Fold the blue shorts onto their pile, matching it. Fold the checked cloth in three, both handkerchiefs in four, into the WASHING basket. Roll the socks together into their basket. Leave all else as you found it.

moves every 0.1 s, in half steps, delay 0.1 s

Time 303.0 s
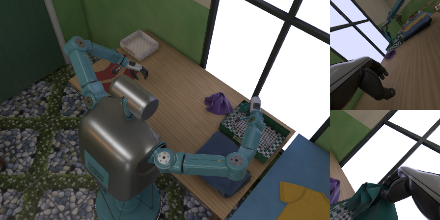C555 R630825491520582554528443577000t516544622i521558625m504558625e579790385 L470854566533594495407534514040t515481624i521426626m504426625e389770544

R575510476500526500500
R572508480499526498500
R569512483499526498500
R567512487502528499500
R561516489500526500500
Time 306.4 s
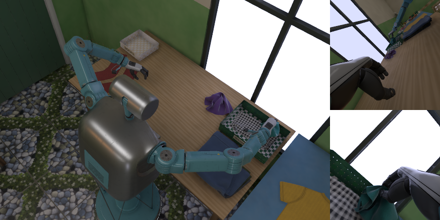C555 R657859478540583540559444558000t515544622i521558625m504558625e580804395 L470854566534594495407534514040t515481624i521426626m504426625e389770544

R477524480496500502500
R479524479497500503500
R480524481497500503500
R479526479497500503500
R479524479497498503500
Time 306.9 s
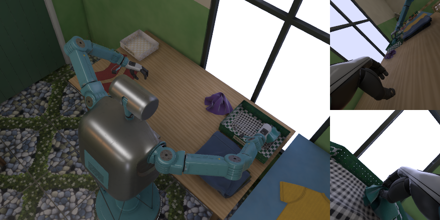C555 R652865472539584538560446559000t515544622i521558625m504558625e579805390 L470854566533594495407534514040t515481624i521426626m504426625e389770544

R479524479495500504500
R480522481494500505500
R483520482494500507500
R486516484496500506500
R491512489495500504500
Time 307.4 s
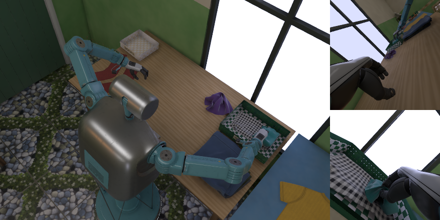C555 R646872466535587534562451562000t515544622i521558625m504558625e579804385 L470854566534594495407534514040t515481624i521426626m504426625e389770544

R495506494
hold
hold
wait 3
Rt501509497i500491497m500496499
R501500502498500501500t500498500i500498499m500499500
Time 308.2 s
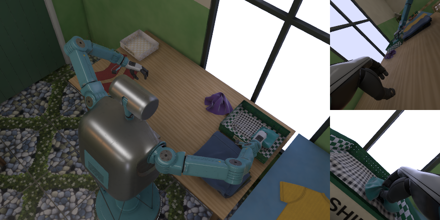C555 R645873465534588532563453562000t515544622i521558625m504558625e579803385 L470854566533594495407534514040t515481624i521426626m504426625e389770544

R501500502499500503500t500490502i500502501m500502501
R500500500499500503500t500489502i500503501
R497500499t500487502i500507501m500506501
R497500499498500501500t500495501i500503500m500502500
R500498500498500501500t500494500i500506500m500506500
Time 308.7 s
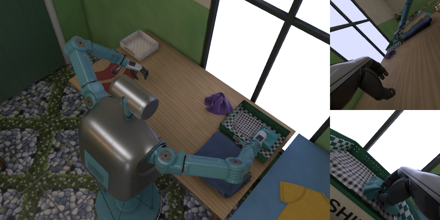C555 R645873465532589531564455563017t515531625i521562626m504562626e579802386 L470854566533594495407534514040t515481624i521426626m504426625e389770544

R500498500497500503500t500499500i500501500m500501500e500496500
R497500497494500505500t500496500i500504500m500505500e501490502
R494498496493500508500t500498500i500501500m500502500
R491494495491500509500t500497500i500504500m500504500
R491492491489500509500i500502500m500501500
